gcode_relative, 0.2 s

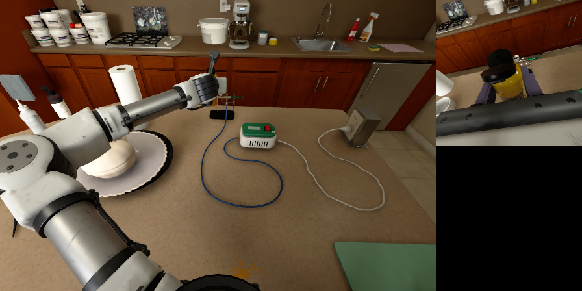R 917 22 1188, 94 -7 -34, -7 -100 1, 43. Base. Head 0 42. Camera 254 0 1479, 74 0 -67, 0 -100 0

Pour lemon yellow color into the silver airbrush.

G91 G1 X-8.8 Y46.3 Z0.4 A0.1 B0.0 C-0.7 S41.6
